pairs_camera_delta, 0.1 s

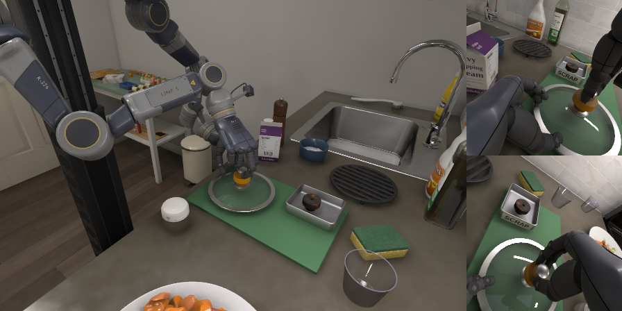R 23 36 671, -1 86 52, 61 42 -68, 18, tips 15 31 124, 24 63 126, 6 64 125, -10 42 56, -22 42 51. L 7 39 758, 15 92 -35, -99 13 -8, 60, tips 19 -11 125, 24 -85 126, 9 -86 124, -9 -40 65, -21 -39 59. Base. Camera 461, 2 -86 -52

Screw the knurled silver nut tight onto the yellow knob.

R: position x=+1 y=+1 z=+0 rotation rx=-0.8 ry=+22.5 rz=+14.1 grip=-15 thumb thumb_x=+3 thumb_y=+15 thumb_z=-5 index index_x=-1 index_y=-8 index_z=-3 middle middle_x=+0 middle_y=-6 middle_z=-3 ring ring_x=+0 ring_y=+0 ring_z=+0 little little_x=+0 little_y=+0 little_z=+0 | L: position x=+0 y=+6 z=+4 rotation rx=+0.6 ry=-0.4 rz=+0.5 grip=+2 thumb thumb_x=-4 thumb_y=+2 thumb_z=+0 index index_x=+0 index_y=+0 index_z=+0 middle middle_x=-3 middle_y=+0 middle_z=+1 ring ring_x=+0 ring_y=+0 ring_z=+0 little little_x=+0 little_y=+0 little_z=+0 | base forward=+0 left=+0 turn_left=+0.0
